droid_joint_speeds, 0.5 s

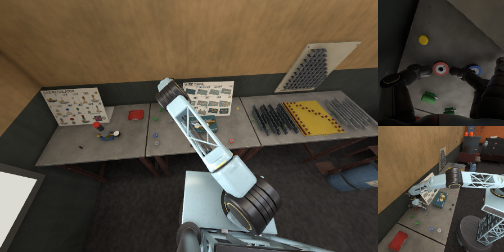R joints -42 75 -31 56 37 57 155, 830 424 862, 0 0 -100, -80 -59 0, 37, tips 0 -31 158, 30 124 157, 0 29 160, -30 124 157. Torso joints 632. Base. Camera 12 209 1771, 56 4 -83, 7 -100 0

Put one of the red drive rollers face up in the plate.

[0.00, 0.00, 0.00, -0.01, 0.00, 0.00, 0.00, 0.83, 0.000, 0.013, 0.000, 0.000, 0.000, 0.000, 0.000, -0.012, 0.000, 0.000, 0.000, 0.000, 0.000, 0.000, 0.000, 0.000]
